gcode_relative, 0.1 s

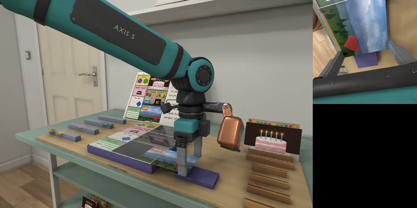R 456 -433 48, -1 -3 -100, 96 -27 0, 101. Camera -8 -464 288, 95 26 -19, 26 -97 0

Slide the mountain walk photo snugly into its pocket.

G91 G1 X3.3 Y11.8 Z-0.7 A0.2 B-0.1 C0.0 S98.5
